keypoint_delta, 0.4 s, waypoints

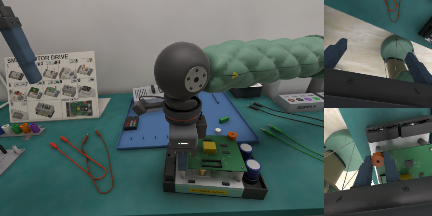R 25 295 246, 0 100 0, 7 0 100, 22. L -255 68 215, 0 100 0, 99 0 16, 110. Camera 1251, -4 53 85, 100 7 0

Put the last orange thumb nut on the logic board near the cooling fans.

R500501501488501528512501471 L500500500
